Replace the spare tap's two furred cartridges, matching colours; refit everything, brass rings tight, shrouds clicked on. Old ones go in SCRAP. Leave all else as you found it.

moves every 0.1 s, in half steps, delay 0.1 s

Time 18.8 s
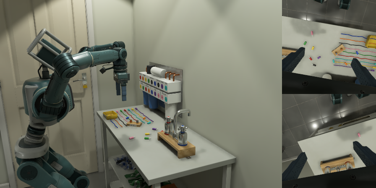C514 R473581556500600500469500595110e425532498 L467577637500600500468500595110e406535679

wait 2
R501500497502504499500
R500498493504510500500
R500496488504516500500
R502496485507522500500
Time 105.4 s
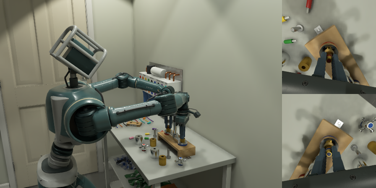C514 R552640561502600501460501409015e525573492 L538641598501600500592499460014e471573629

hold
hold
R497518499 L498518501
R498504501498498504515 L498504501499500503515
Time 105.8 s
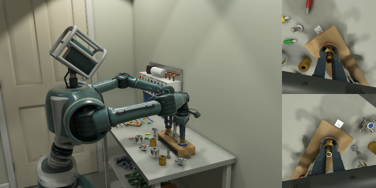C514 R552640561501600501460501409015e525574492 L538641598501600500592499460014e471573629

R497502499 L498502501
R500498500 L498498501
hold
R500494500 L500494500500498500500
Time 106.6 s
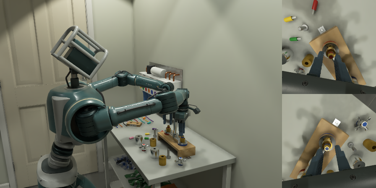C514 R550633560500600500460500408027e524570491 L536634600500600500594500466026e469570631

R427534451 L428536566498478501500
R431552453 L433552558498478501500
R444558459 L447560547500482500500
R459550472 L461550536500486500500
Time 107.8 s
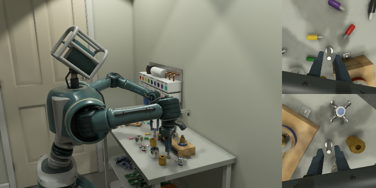C514 R532652547500600500460500408027e526573476 L518653616500600500599500485026e453575648

R498528501 L500528500e502510499
L500510500
R500500500
R502498499500500500474 L500498500500500500474
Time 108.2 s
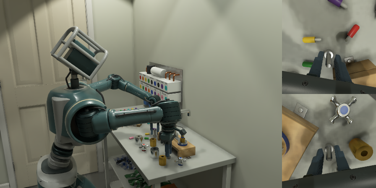C514 R532657547500600500460500408027e526576477 L518658616500600500599500485026e455578647

hold
hold
hold
hold
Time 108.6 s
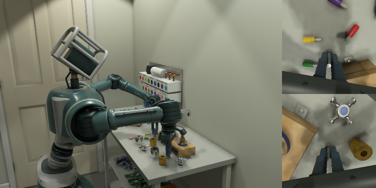C514 R532657547500600500460500408011e526576477 L518658616500600500599500485011e455577647

hold
R500496500 L500496500
R500470500 L500470500500504500500
R500440500 L502440499500508500500
R502416503 L507416493500514500500
R509406506e491450496 L516408483500516500500
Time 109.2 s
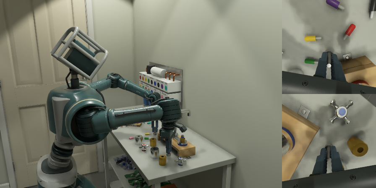C514 R532651547500600500460500408011e526573476 L518652616500600500598500482011e454575647

R525408517 L532412468500518500500
R544418529 L545422455500518500500
R562440544 L559440444500518500500
R573458549 L566456440500516500500
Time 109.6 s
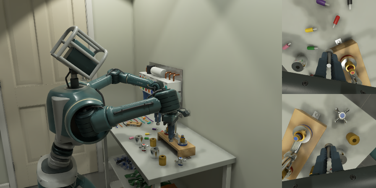C514 R537632551500600500460500408011e524565478 L524634610500600500595500470011e458568643

R566476546 L559474444500514500500
R554490537 L549488453499510498500
R532498520 L526496474
R512500509 L511498491
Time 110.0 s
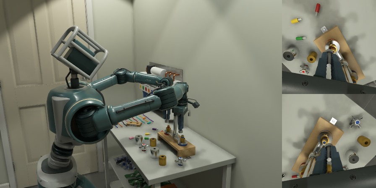C514 R551626560499600500460499408011e523566490 L536628599500600500592500461011e469566630

hold
hold
hold
hold
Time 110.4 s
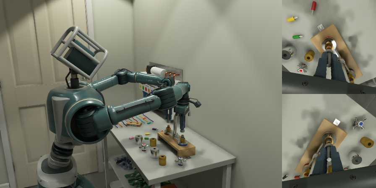C514 R552626561500600500460500408011e523566492 L538627598500600500592500461011e470566629

hold
R502500499
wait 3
R499516498 L498518501
R500532500 L498534501
R500538500 L498538501
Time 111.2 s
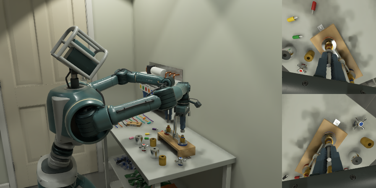C514 R552627561500600500460500408011e523567492 L538628598500600500592500461011e470567629

R500530500 L500530500
R500516500 L500518500
R500506500
hold
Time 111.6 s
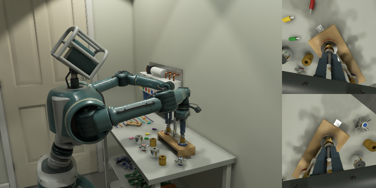C514 R552633561500600500460500408011e524569492 L538634598501600500592499461011e470570630

hold
R500504500500500500515 L500506500501502502515
hold
hold
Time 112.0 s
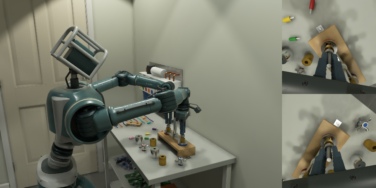C514 R552634561500600500460500408021e524570492 L538635598500600500592500460016e470570630

hold
hold
R500500500
R493490497500496500524 L492490495500492500524
R482470490500490500500 L479472489500482500500
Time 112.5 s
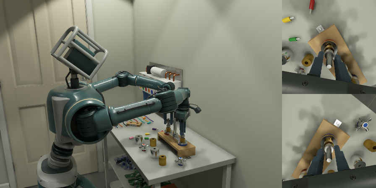C514 R552634561500600500460500408026e524570492 L538635598500600500592500460026e470570629

R459464476500482500500 L461480479500472500500
R432480462500478500500 L440518469500464500500
R416500451500476500500 L429554462498460501500e478498525
R411512447500474500500 L427568463498460501500
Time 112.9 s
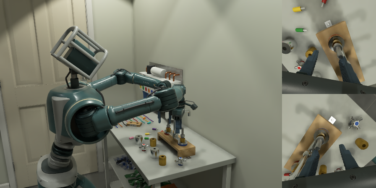C514 R544629556500600500471500404050e524565484 L530633594500600500597500478050e467567633

R414522445499474503500 L434566466500462500500
R419530442499474503500e496498441 L443562469501466502500
R441546440498474501500 L461544479501476502500
R479566443498474501500 L482520490
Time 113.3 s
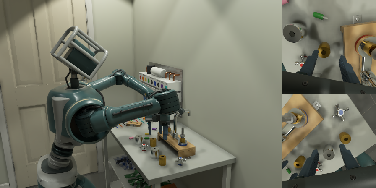C514 R526633545500600500489500401050e523564471 L516647587500600500600500504050e465569636

R500574451499476503500
R502566458501480502500
R496542472500486500500
R496518486
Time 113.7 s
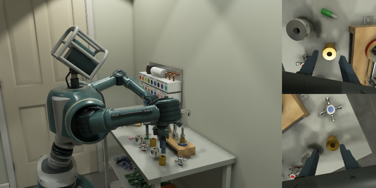C514 R523646534500600500506500400050e524571462 L514650585500600500600500509050e465569636

R501504497
hold
hold
hold
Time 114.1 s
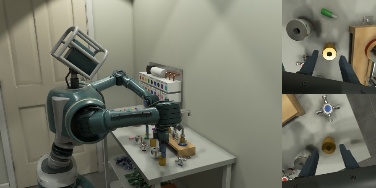C514 R523649532500600500509500400050e523572461 L514649585500600500600500509050e465569636

R500526500 L503526501
R500550500 L504550502
R500558500 L501560502
R501548502 L501548502
